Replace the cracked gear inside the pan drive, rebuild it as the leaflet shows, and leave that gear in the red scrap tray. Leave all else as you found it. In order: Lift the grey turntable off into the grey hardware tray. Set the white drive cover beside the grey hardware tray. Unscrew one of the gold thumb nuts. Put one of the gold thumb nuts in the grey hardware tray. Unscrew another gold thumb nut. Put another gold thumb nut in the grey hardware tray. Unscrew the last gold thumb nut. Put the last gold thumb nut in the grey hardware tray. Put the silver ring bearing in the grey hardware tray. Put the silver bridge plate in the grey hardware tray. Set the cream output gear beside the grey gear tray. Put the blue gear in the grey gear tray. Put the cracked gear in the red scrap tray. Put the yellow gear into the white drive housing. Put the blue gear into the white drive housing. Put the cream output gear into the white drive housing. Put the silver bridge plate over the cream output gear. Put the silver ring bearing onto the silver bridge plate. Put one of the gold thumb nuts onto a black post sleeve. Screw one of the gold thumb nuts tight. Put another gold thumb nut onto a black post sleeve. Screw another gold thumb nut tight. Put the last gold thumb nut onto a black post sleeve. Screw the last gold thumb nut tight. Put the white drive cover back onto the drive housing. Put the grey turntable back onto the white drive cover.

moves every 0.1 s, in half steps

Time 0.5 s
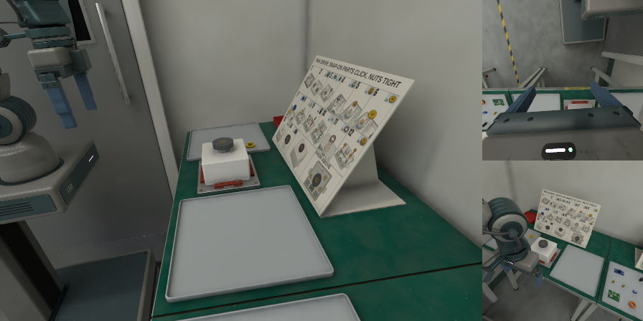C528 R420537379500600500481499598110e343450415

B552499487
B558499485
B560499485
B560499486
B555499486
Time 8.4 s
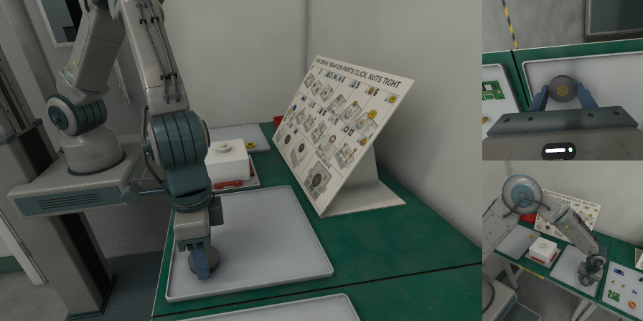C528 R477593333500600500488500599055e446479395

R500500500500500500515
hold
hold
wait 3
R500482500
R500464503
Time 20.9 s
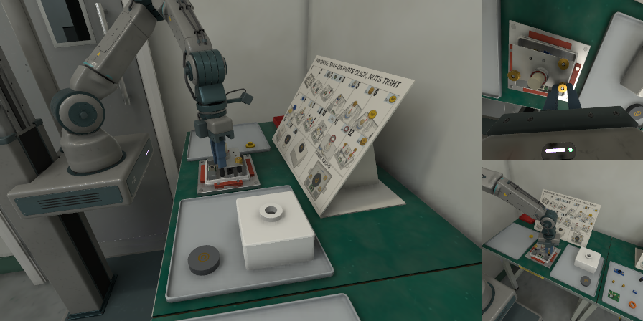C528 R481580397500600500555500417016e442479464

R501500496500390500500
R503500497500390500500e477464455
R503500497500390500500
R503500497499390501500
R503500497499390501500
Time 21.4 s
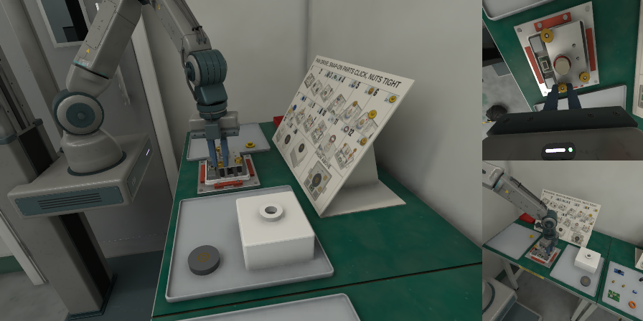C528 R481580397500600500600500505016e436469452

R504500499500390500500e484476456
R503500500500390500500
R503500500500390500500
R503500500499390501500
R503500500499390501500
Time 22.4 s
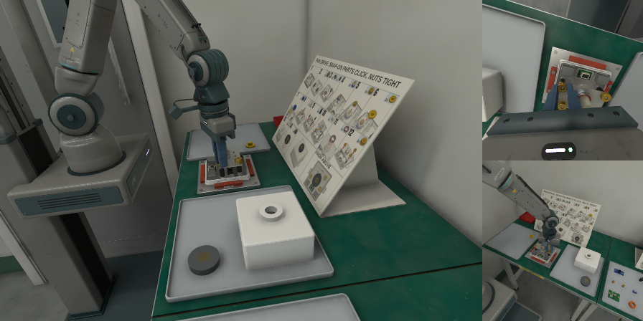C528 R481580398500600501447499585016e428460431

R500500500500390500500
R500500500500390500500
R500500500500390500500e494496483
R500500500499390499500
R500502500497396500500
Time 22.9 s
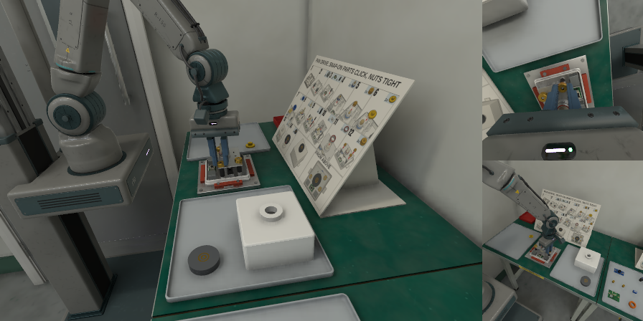C528 R481579398500600500400500497016e425458425

R501502499500436500500
R501502499500478500500
hold
hold
R500500500500500500500
hold
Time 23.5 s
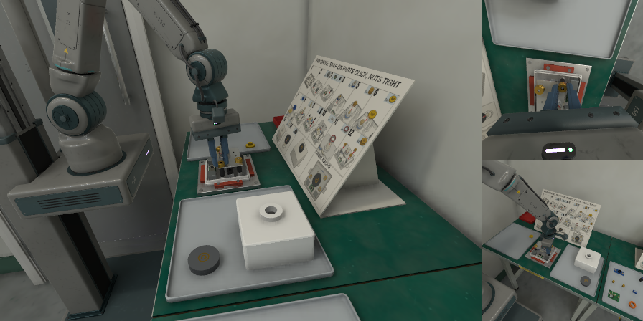C528 R481579398500600500405500467016e424458423

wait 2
R500500500500502500510
hold
R500500500500500500500
hold
R500500500500504500500
R501500499500538500500
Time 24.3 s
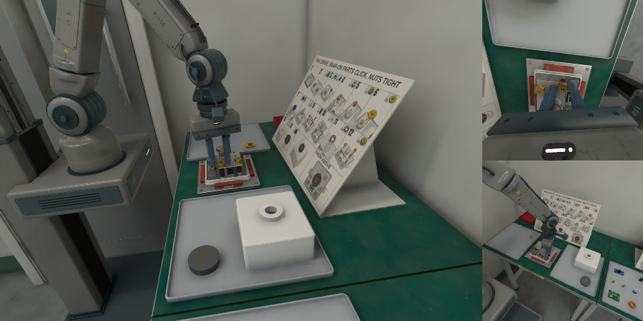C528 R481579398500600500405500469026e425458423

R500502497500582500500
R500502497500604500500
R499500499500610500500
R500500500500612500500
R500500500500610500500e510506530
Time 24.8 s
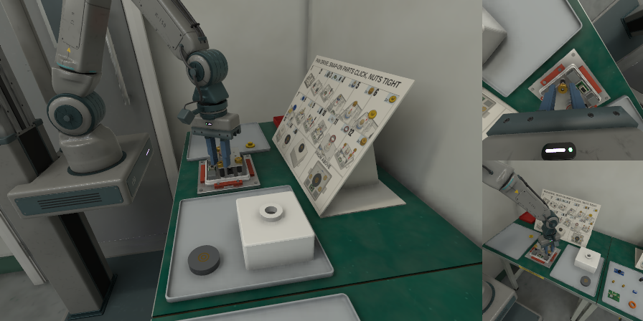C528 R481580398500600500418500557026e426459428

R500500500501610499500
R500500500501610499500
R500500497500610500500
R501500499500610500500e516512538
R500500500500610500500
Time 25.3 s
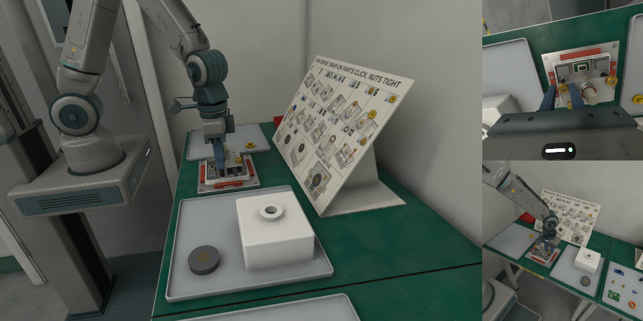C528 R481580397500600500507500600026e429461436

R499500501500610500500
R500500500500610500500
R500500500501610499500
R500500500501610499500e520522545
R500500500500610500500
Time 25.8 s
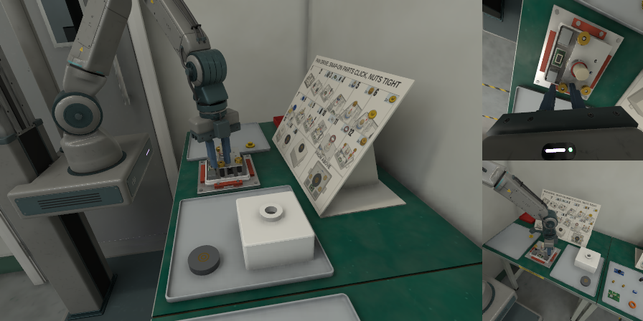C528 R481580397500600501590499544026e434466447

R501500501500610500500
R500500500500610500500
R499500499500610500500
R500502500500610500500
R500502500501610499500e526542548
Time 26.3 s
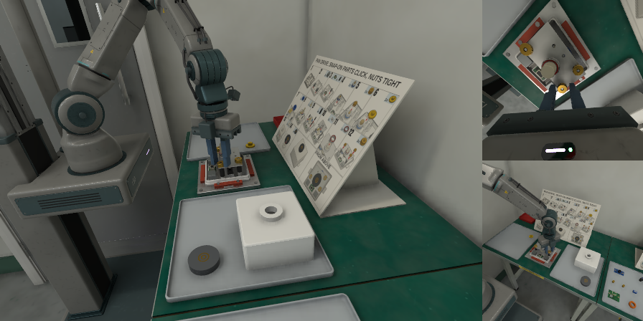C528 R481580397500600500584500445026e440474459

R500500500501610499500
R500500500500610500500
R500500500500608500500
R500500500500574500500
R500500500500530500500
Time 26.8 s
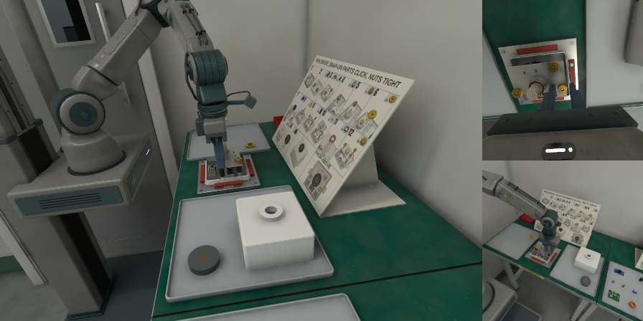C528 R481580397500600500506500400026e445485469

hold
R500500500500498500474
hold
hold
hold
R499500499500498500500
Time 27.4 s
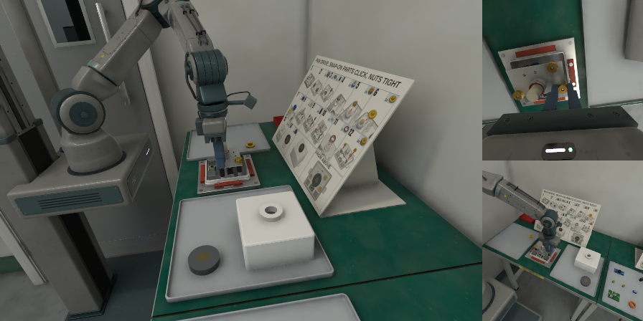C528 R481580398500600500504500400017e445485469

R499500499500464500500e494490494
R499500499499418501500
R499500499499394501500
R499500499500390500500
R499500499500390500500
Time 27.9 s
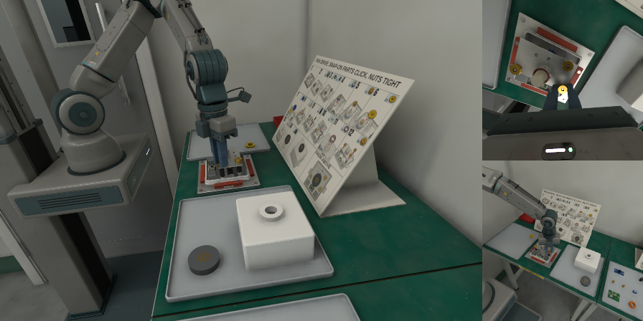C528 R481580398500600500568500427017e441477462

R500500497500390500500e477464458
R500500497500390500500
R500500497499390501500
R500500497499390501500
R500500497500390500500e483474455
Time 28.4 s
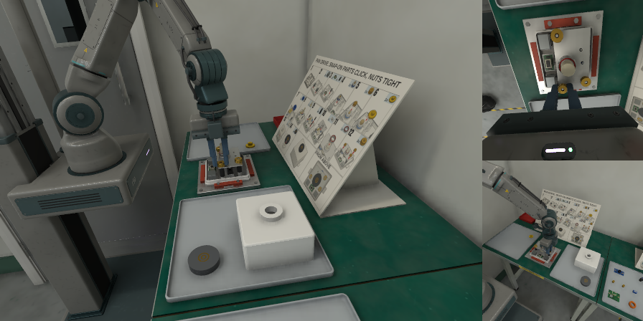C528 R481580398500600500598500522017e435467449

R500500497500390500500
R500500497499390501500
R501500499499390501500
R501500499500390500500
R501500499500390500500e490490467
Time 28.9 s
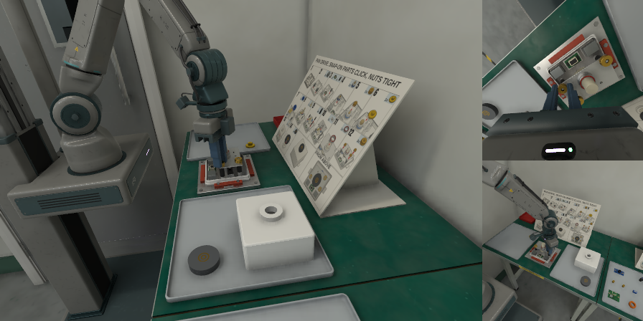C528 R481579398500600501531499595017e430462438

R501500499500388500500
R501500499499388501500
R501500499499390501500
R501500499500390500500
R501500499500390500500
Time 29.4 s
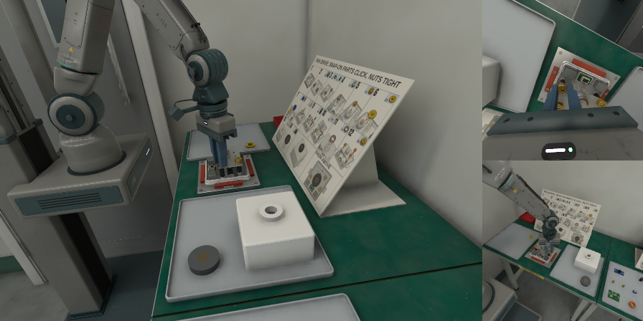C528 R481579397499600500433499574017e427459429

R501500499500390500500e491496480
R500500500500390500500
R500500500500390500500
R500500500500392500510
R500500500500426500508
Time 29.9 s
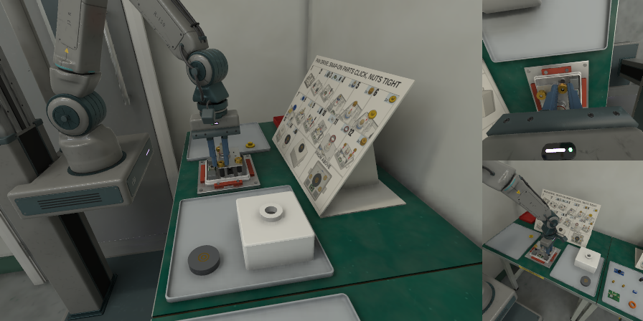C528 R481579397500600500402500481028e425458423

R500500500500474500500
R500500500500534500500
R500500500500582500500
R500500500500606500500e509502525
R500500500501610499500
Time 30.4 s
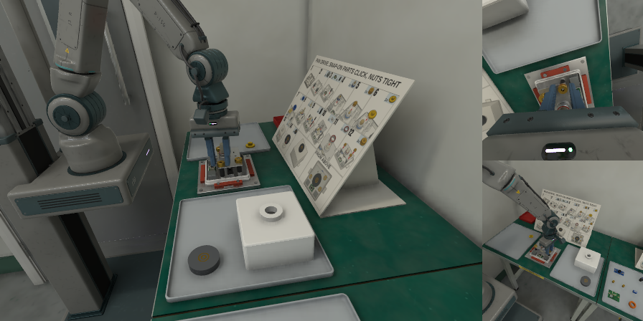C528 R481579397500600500402500518025e426459425

R499502501501610499500
R500502500500610500500
R500500500500610500500e513508533
R500500500500610500500
R500500500500612500500
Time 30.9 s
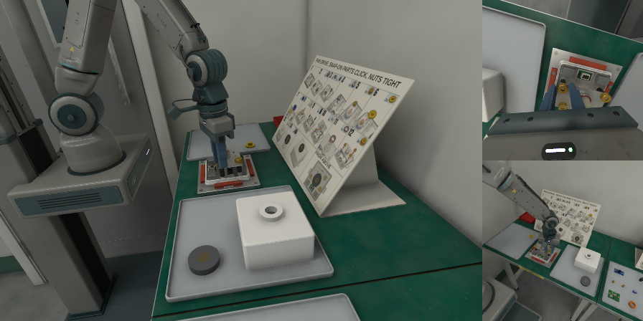C528 R481580397500600500466500594025e428460433

R501500499500612500500
R500500500500610500500
R500500500501610499500e516514538
R500500500501610499500
R500500500500610500500
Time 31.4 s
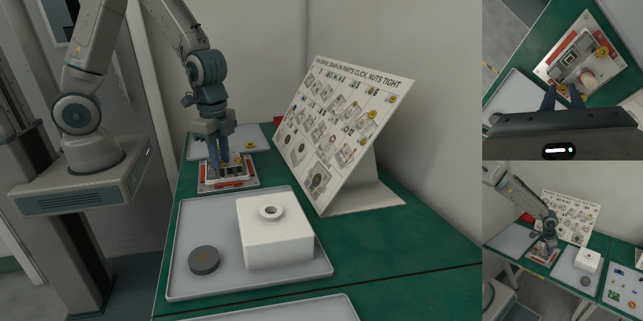C528 R481580397500600500564499577025e432463442

R500500500500610500500
R500500500500610500500
R500500500500610500500e521530549
R500500500501610499500
R500500500501610499500
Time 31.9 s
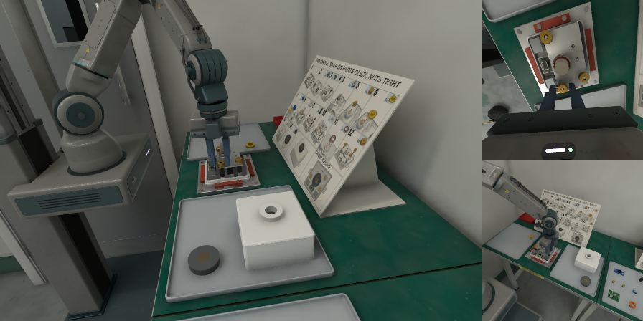C528 R481579397500600500599500483025e437470454

R499500499500610500500e526538548
R500502500500610500500
R501502501500610500500
R500500500500610500500
R500500500500606500500e521548541
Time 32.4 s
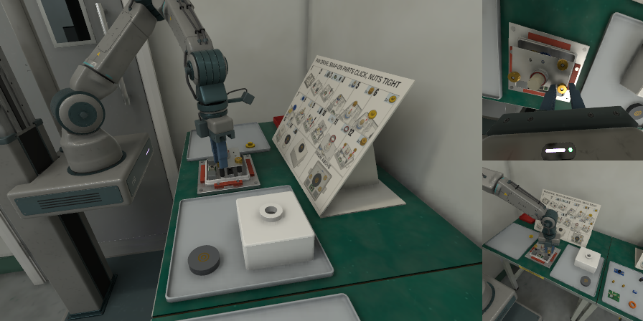C528 R481580397500600500535500406025e443481466

R499500501500572500500
R500500500500530500500
hold
R500500500500500500475
hold
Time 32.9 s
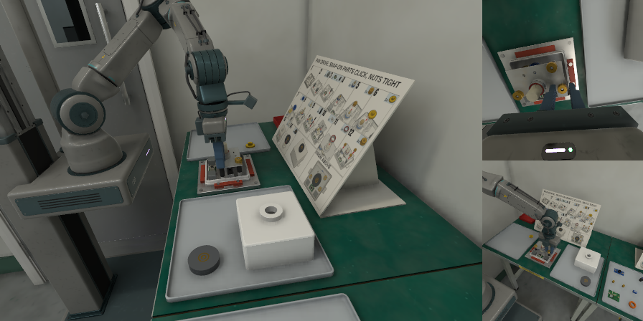C528 R481580397500600500503500400025e445486469

hold
hold
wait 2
R499500499500454500500
R499500499500408500500
R499500499500390500500e479456465
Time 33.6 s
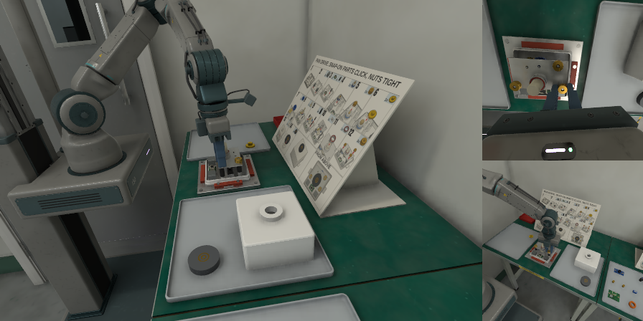C528 R481579398500600500536500407018e443481466

R499500499500388500500
R499500499500390500500
R500500497500390500500
R500500497499390501500
R500500497499390501500e480470458
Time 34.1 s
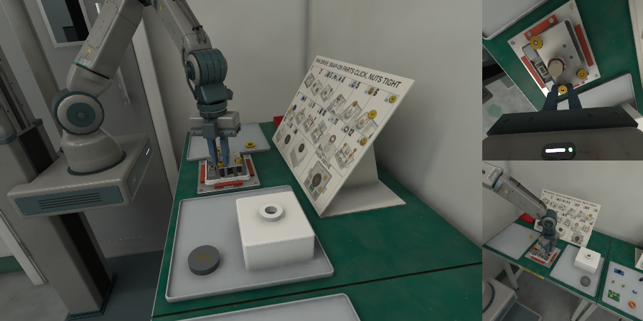C528 R481579398500600500599500484018e437470454

R500500497500390500500
R500500497500390500500
R500500497499390501500e483480460
R500500497499388501500
R501500499500388500500
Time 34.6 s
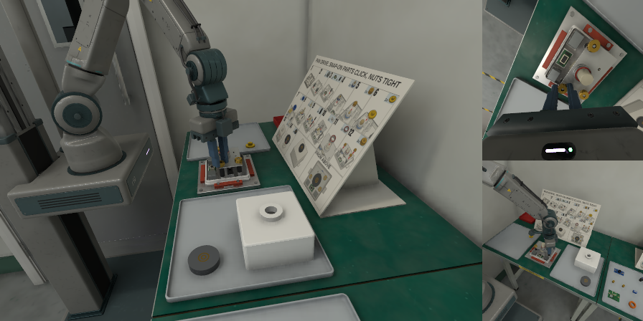C528 R481579398500600500563500577018e431463442

R501500499500390500500
R501500499499390501500e489490469
R501500499499390501500
R501500499500390500500
R501500499500390500500
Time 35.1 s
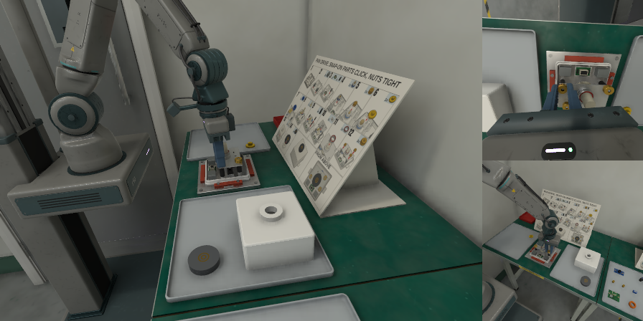C528 R481579398500600501465499594018e428460432

R501500499500390500500e491494477
R501500499500390500500
R501500499500390500500
R500500500500390500500
R500500500500390500500
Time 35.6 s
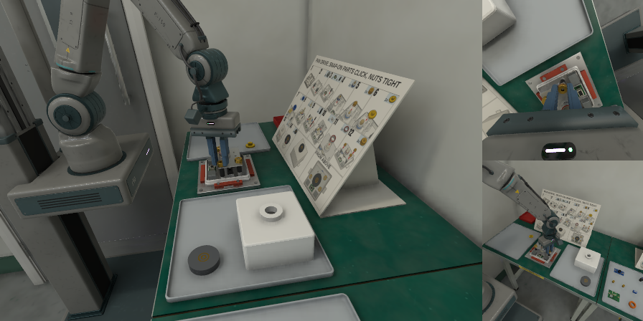C528 R481579397500600500402499518018e425459425

R500500500500396500510
R500500500500434500508
hold
hold
R500500500500508500500
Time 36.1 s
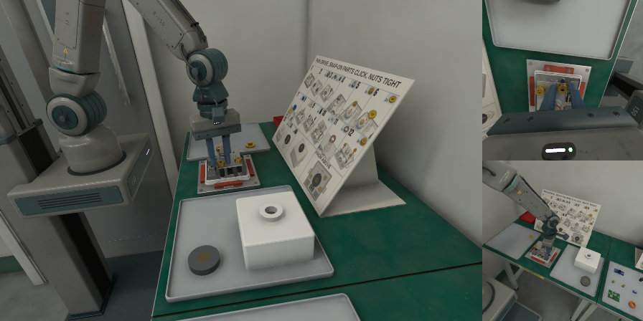C528 R481579397500600500405500468026e424458422

R500500500500546500500
R500500500500588500500e507502524
R499500501500608500500
R499500501500610500500
R500500500500610500500
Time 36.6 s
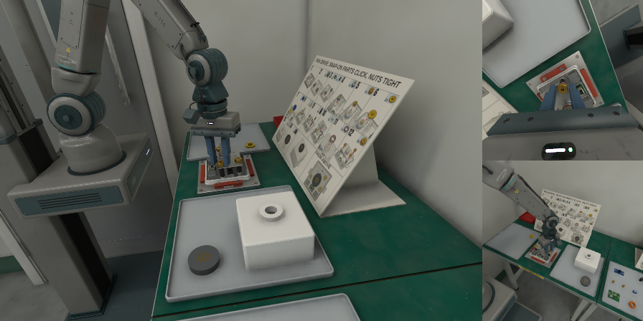C528 R481579397500600500409500542026e426459427

R500502500500612500500
R500502500500612500500e511508531
R500500500500610500500
R501498501500610500500
R501500499500610500500
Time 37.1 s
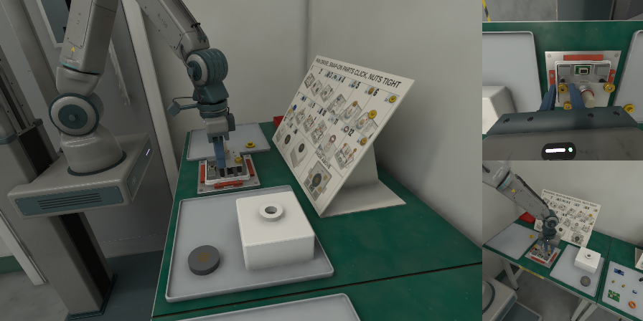C528 R481579398500600500491500600026e428461434

R501500499500610500500e514512537
R500500500500610500500
R499500501501610499500
R499502499501610499500e517518542
R500500500500610500500
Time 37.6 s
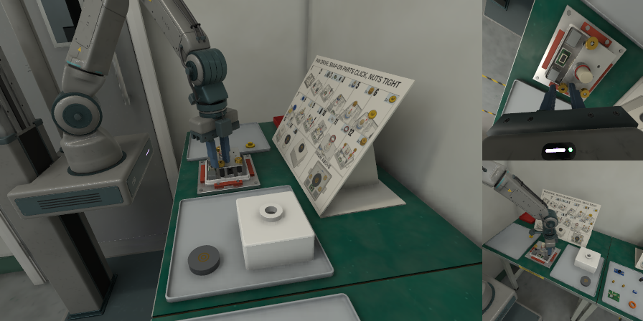C528 R481579397500600501581499558026e433465444

R501500501500610500500
R500500500500610500500
R499500499500610500500e524532549
R500500500500610500500
R500500500500610500500
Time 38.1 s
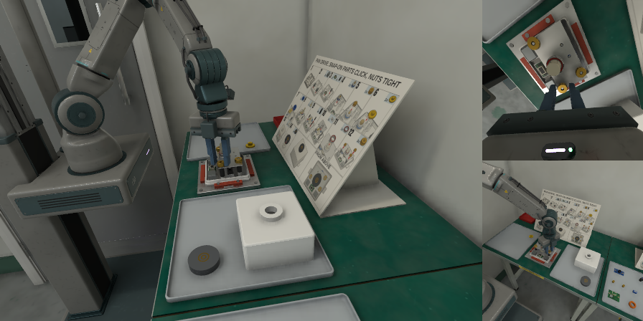C528 R481579397500600500591500460026e439472457

R500500500500610500500
R500502500500610500500e524546547
R500502500499610499500
R500500500499602499500
R500500500500564500500
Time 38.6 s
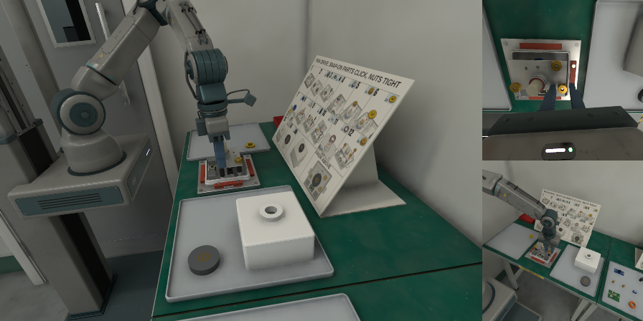C528 R481579397500600500514500401026e444484469

R500500500500524500500
hold
R500500500500498500474
R500500500
hold
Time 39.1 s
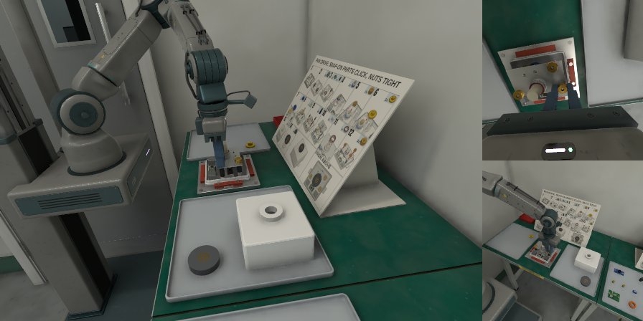C528 R481579398500600500504500400017e445485469

hold
R500500500500494500500
R500500500500456500500
R500500500500414500500e486466472
R499500499501396501500
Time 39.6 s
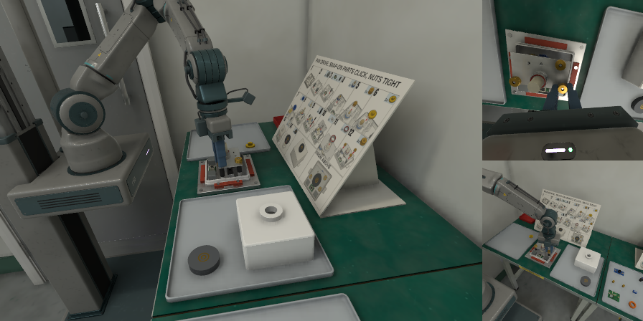C528 R481579398500600500545500411017e443481467

R499500499501394501500
R499500499500394500500
R500500497500392500500e477466458
R500500497501392501500
R501500499499394501500
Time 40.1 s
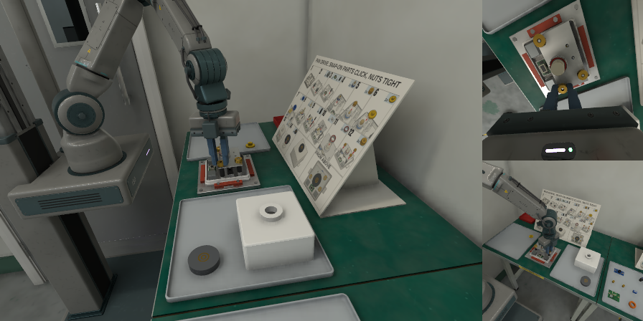C528 R481579398500600500600500490017e437471455

R501500499499394501500
R501500499500392500500
R501500499500392500500e484478459
R501500499500394500500
R501500499499394501500
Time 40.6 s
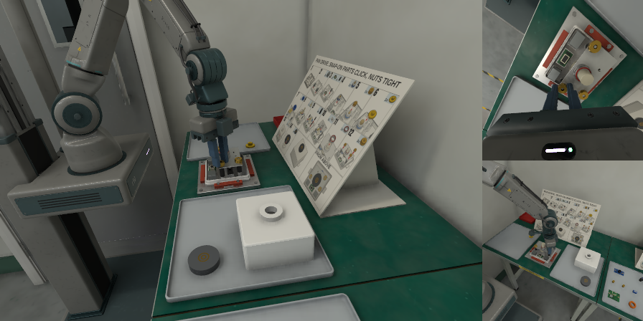C528 R481579398500600501561499579017e432463443

R501500499499394501500
R501500499500392500500
R501500499500392500500
R501500499499394501500e490492476
R501500499499394501500
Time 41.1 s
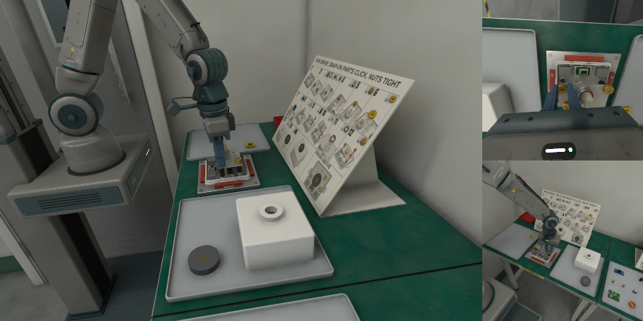C528 R481579398499600500466499594017e428460433

R501498499500394500500
R501498499500392500500
R500498500499392499500
R500498500500394500500e490494482
R499498499500394500500
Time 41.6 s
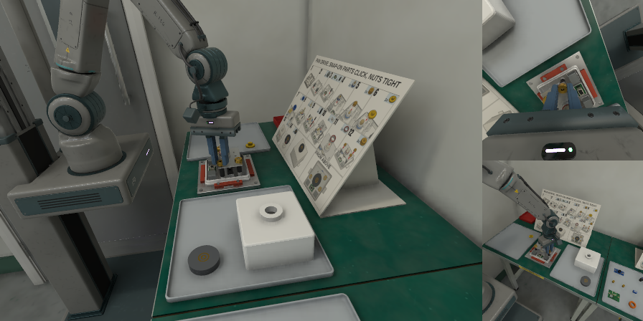C528 R481579398500600500402500521017e425458426

R500500500500392500500
R500500500500394500500
R500498500500402500500
R500498500500438500500
R499500499500478500500
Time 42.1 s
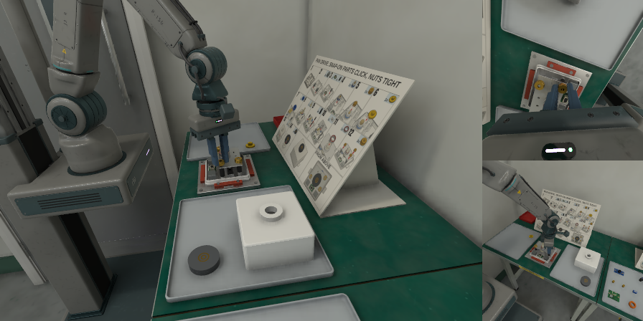C528 R481578397500600500416500446017e423458421

R500502500500496500500
hold
hold
R500484500
R501470499500506500500
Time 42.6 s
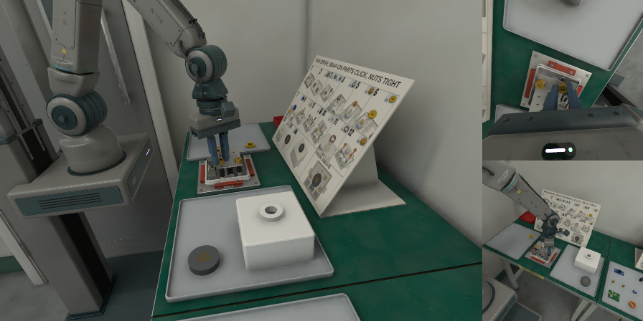C528 R481576397500600500416500446017e422457421

R510468493500526500500
R524478482500552500500
R547488465500576500500e541516510
R564494453500594500500e562528508
R573504449500602500500e574540506
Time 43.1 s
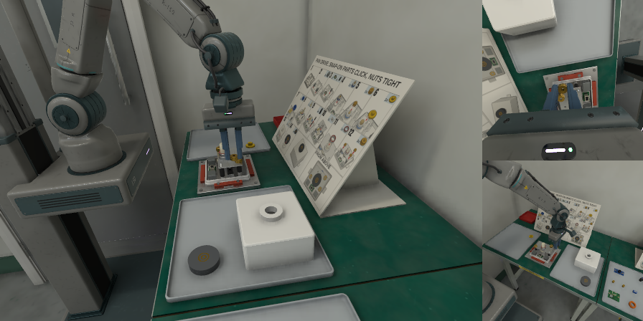C528 R492572389500600500400500508017e428460423

R575516445500602500500
R572528448499602499500
R568540452499602499500
R555554462500602497500
R541562470500600497500
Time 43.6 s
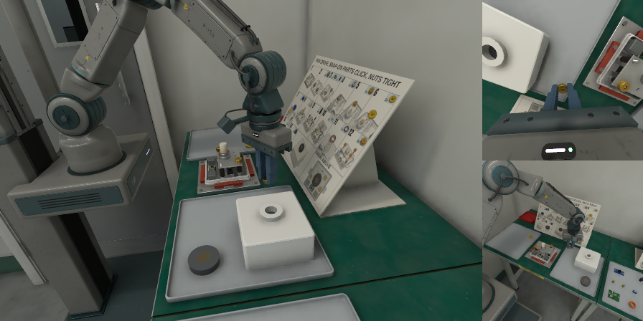C528 R510583377500600500449500586017e450475422

R523554483499586499500e550550513
R508542491500566500500e535538515
R501530499500536500500
R499522499500512500500
R499514501
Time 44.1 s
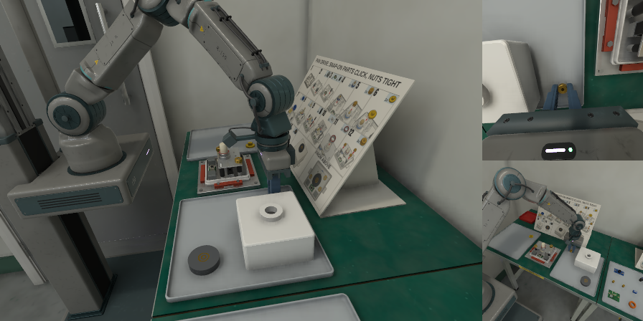C528 R512592375500600500488500599017e458484425

R500508500
hold
hold
R500500500
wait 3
R500500500500500500513
hold
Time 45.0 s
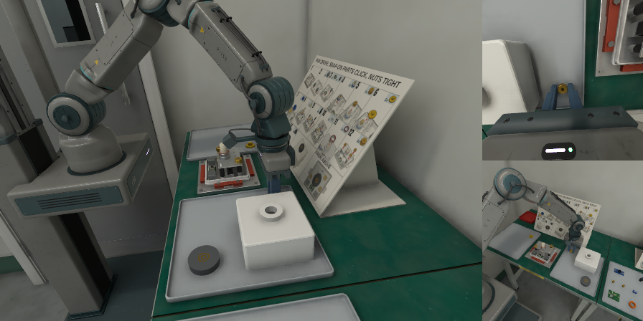C528 R512593375500600500488500599030e459485424

hold
hold
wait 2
R500488500
R500476500500504500500
R499466501500526500500
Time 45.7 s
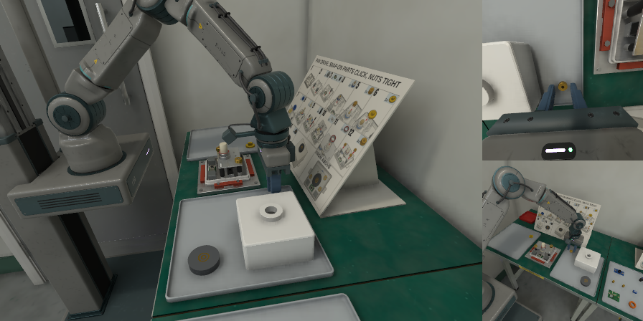C528 R512589375500600500491500600030e458483425

R497464503501552499500
R494460506500578497500
R492458511500596500500
R489460517500602500500e494498548
R486464520500604500500e494500551
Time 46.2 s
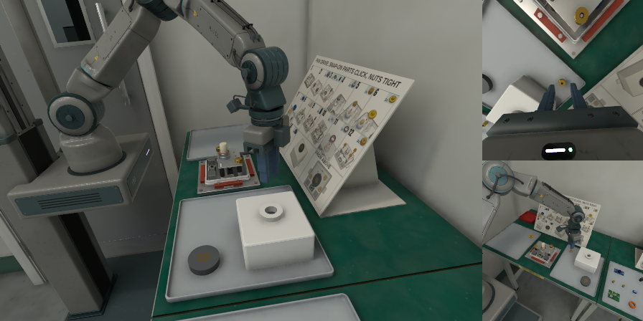C528 R510578378500600500566500575030e455481433

R482468524500604500500e492498551
R479472527501604499500e489498551
R476478533501604499500e487500555
R473484535500604500500e487504558
R472488537500604500500e487508558
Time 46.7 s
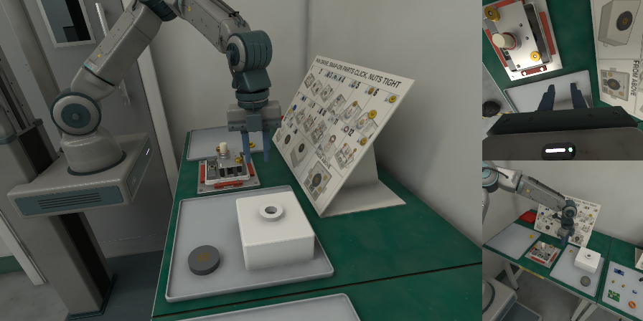C528 R503572386500600500599500487030e452481448

R470494538500604500500e489512559
R470498541500604500500e490516561
R470502541501604499500e490522561
R472506537501604499500
R473508535500604500500
